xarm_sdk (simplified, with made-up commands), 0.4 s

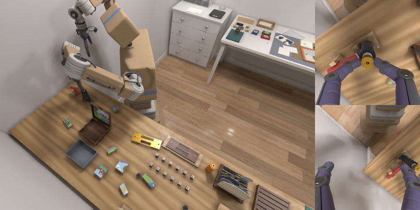R 309 -141 294, 0 0 -100, 0 100 0, 126, tips 0 -74 146, 0 74 147. L 387 86 144, 0 1 -100, -36 93 1, 20, tips 0 18 146, 0 -18 146. Base. Camera 7 856 945, -11 -57 -81, -99 15 3
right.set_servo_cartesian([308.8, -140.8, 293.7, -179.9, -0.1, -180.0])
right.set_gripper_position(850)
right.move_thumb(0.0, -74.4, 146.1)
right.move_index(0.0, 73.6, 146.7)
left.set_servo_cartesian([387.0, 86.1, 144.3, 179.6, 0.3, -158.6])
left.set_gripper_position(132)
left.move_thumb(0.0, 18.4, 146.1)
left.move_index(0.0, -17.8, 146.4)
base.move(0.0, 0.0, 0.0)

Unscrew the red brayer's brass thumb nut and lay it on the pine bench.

right.set_servo_cartesian([308.9, -140.9, 293.6, -179.9, -0.1, -180.0])
left.set_servo_cartesian([387.4, 86.4, 144.9, 180.2, 0.3, -110.3])
left.set_gripper_position(30)
left.move_thumb(0.0, 13.5, 144.1)
left.move_index(0.0, -11.6, 144.4)
base.move(0.2, 0.0, 0.0)
